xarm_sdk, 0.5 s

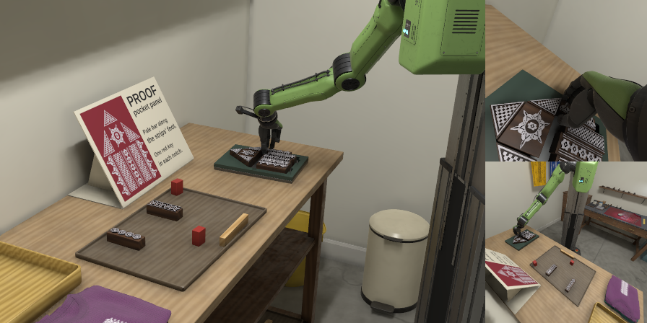R 338 -579 37, 1 0 -100, -49 -87 -1, 30, tips 14 25 124, 23 70 125, 7 70 125, -10 43 55. Base. Camera 739 1454 854, -14 -91 -39, -99 14 3
arm.set_servo_cartesian([337.9, -579.0, 36.7, -179.4, -0.6, -29.2])
arm.set_gripper_position(263)
arm.move_thumb(14.3, 25.1, 124.1)
arm.move_index(23.3, 69.7, 125.0)
arm.move_middle(7.0, 69.9, 124.8)
arm.move_ring(-10.2, 43.1, 55.4)
base.move(0.0, 0.0, 0.0)

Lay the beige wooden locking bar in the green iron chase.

arm.set_servo_cartesian([339.0, -582.2, 89.6, -183.6, 0.6, -29.9])
arm.set_gripper_position(266)
arm.move_thumb(14.8, 24.9, 124.1)
arm.move_index(23.9, 68.2, 125.0)
arm.move_middle(7.0, 69.1, 124.8)
arm.move_ring(-10.2, 40.1, 64.7)
